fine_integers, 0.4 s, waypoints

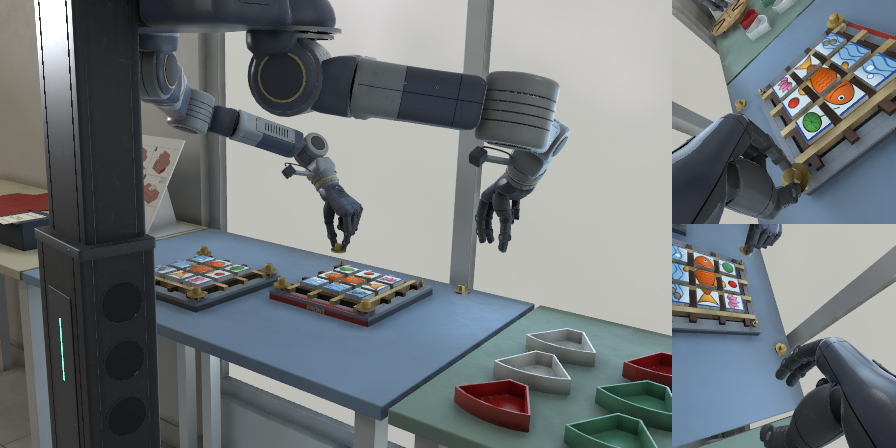R 545 -249 174, 0 -1 -100, 50 87 -1, 50, tips 15 14 125, 24 78 125, 7 79 126, -10 40 66, -21 39 60. L 557 182 75, 0 0 -100, -8 100 0, 5, tips 15 -33 125, 16 -61 125, 7 -45 63, -11 -43 56, -22 -42 51. Base. Camera -534 -953 491, 67 71 -23, 73 -68 2
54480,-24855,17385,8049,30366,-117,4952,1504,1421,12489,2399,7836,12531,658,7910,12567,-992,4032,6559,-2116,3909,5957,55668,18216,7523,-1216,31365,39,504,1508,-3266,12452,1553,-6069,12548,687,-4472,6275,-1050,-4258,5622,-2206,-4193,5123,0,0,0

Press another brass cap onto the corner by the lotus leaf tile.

54455,-24830,17396,8007,30351,43,4987,1431,1384,12488,2397,7913,12533,661,7915,12565,-998,4049,6564,-2080,3897,6001,55307,16911,6214,15,31438,-49,0,1602,-3860,12330,1655,-5609,12415,689,-4467,6556,-1047,-4253,5844,-2103,-4091,5225,-11,18,5
